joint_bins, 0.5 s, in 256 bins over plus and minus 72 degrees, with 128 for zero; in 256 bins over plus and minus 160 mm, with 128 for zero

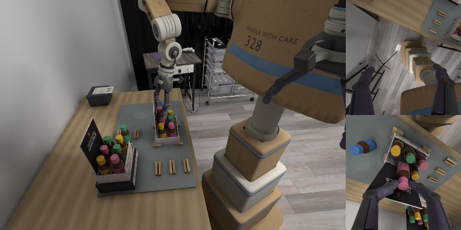R joints 101 35 -117 126 -67 -20 87, 358 -240 167, 26 0 -97, -3 100 0, 18, tips 0 -18 145, 0 17 146. L joints 137 31 -96 137 -70 40 -68, 242 192 376, 0 0 -100, 0 -100 0, 126, tips 0 75 146, 0 -74 147. Torso joints 645. Base. Camera 564 300 591, -34 -70 -63, -88 47 -4

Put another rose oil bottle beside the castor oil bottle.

125 128 127 126 129 126 126 6 128 128 128 128 128 128 128 128 128 128 128 128 128 255 128 128 128 128 128 128 128 128 128 128
